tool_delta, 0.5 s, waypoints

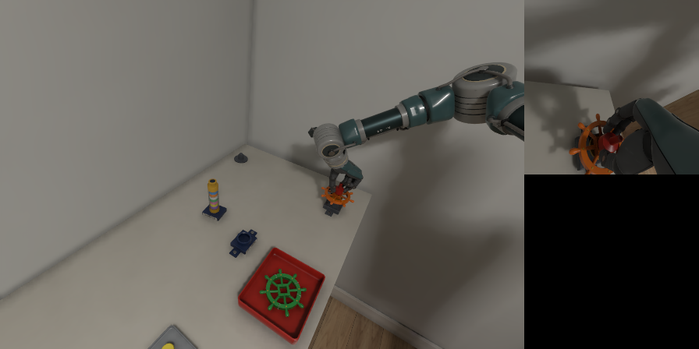R 286 481 592, 0 100 1, 95 0 32, 22, tips 15 28 124, 25 64 125, 6 66 125, -10 41 57, -22 41 51. Base. Camera 567, 4 60 80, 100 -7 0

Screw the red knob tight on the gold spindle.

R499501502499500641485t502513497i498493498m500493498r500502499l500500500 B500500500
